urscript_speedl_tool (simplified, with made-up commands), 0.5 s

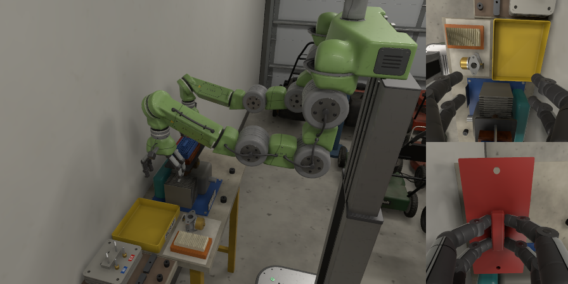R -106 772 1353, 1 100 -1, 96 -1 -26, 11, tips 18 -12 146, 18 15 146, -18 15 146, -18 -13 146. L -162 662 898, 0 100 0, -97 0 26, 94, tips 18 55 147, 18 -55 147, -18 -55 147, -18 56 147. Base. Camera 1771, 0 51 86, 100 0 0

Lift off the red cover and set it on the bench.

right: speedl(in_tool([0.008, -0.002, 0.075, 0.01, 0.00, 0.00]), a=5)
right: rq_move(255)
right: set_thumb([0.000, 0.000, 0.000])
right: set_index([0.000, 0.000, 0.000])
right: set_middle([0.000, 0.000, 0.000])
right: set_ring([0.000, 0.000, 0.000])
left: speedl(in_tool([0.000, 0.000, 0.000, 0.00, 0.00, 0.00]), a=5)
left: rq_move(64)
left: set_thumb([0.000, 0.000, 0.000])
left: set_index([0.000, 0.000, 0.000])
left: set_middle([0.000, 0.000, 0.000])
left: set_ring([0.000, 0.000, 0.000])
set_base([0.000, 0.000, 0.000])
